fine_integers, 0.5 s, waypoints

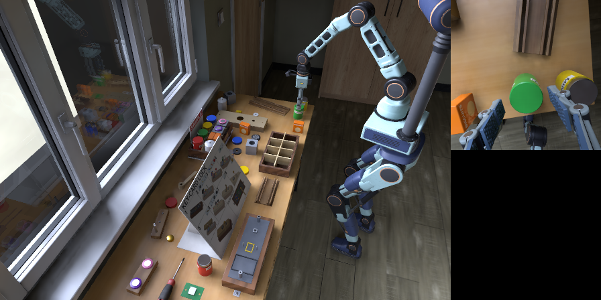R 507 -24 103, -1 -1 -100, 39 -92 0, 72. Base. Camera -166 1540 1214, 46 -59 -66, -80 -59 -3
50655,-2369,10272,30750,6184,-155,7191,0,0,0

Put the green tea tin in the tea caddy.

50655,-2369,8872,30793,6165,-50,7259,0,-1,0
